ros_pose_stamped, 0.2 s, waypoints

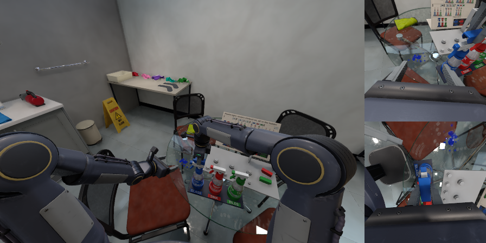R 464 -22 240, 0 -1 -100, 98 -18 0, 23. L 456 134 204, 69 -46 -56, -56 -83 0, 86. Base. Camera 60 13 758, 81 11 -57, 13 -99 0
right_pose: {position: {x: 0.4636, y: -0.0224, z: 0.2397}, orientation: {x: 0.767, y: 0.642, z: -0.002, w: 0.005}}
right_gripper: {position: 0.0231}
left_pose: {position: {x: 0.4560, y: 0.1335, z: 0.2040}, orientation: {x: 0.844, y: -0.257, z: 0.450, w: 0.137}}
left_gripper: {position: 0.0856}
base: {forward: 0.0000, left: 0.0000, turn_left: 0.000}

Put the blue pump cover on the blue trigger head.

right_pose: {position: {x: 0.4635, y: -0.0214, z: 0.2374}, orientation: {x: 0.768, y: 0.640, z: -0.001, w: 0.003}}
right_gripper: {position: 0.0000}
left_pose: {position: {x: 0.4560, y: 0.1332, z: 0.2040}, orientation: {x: 0.844, y: -0.257, z: 0.450, w: 0.137}}
